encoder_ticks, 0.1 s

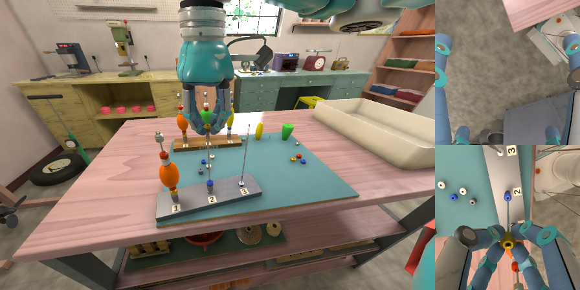R joints 69 48 -63 121 83 -95 -26, 365 -156 220, 0 0 -100, -34 94 0, 13, tips 0 -13 124, 14 0 124, 0 14 124, -13 0 123. L joints 88 60 -59 91 -79 107 -37, 476 258 403, 0 0 -100, 0 -100 0, 126, tips 0 73 123, 73 0 123, 0 -73 123, -73 0 123. Torso joints 588. Base. Head -32 34. Camera 151 -46 341, 70 -43 -57, -52 -85 0
2827,2597,1329,3419,2994,965,1755,13,0,-13,124,14,0,124,0,14,124,-13,0,123,3054,2731,1377,3088,1153,3262,1627,126,0,73,123,73,0,123,0,-73,123,-73,0,123,588,0,0,2048,1689,2440

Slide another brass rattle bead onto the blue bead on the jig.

2803,2588,1307,3412,2957,984,1749,0,0,-11,123,12,0,123,0,10,122,-12,0,123,3054,2731,1377,3088,1153,3262,1627,126,0,73,123,73,0,123,0,-73,123,-73,0,123,588,0,0,2048,1690,2440
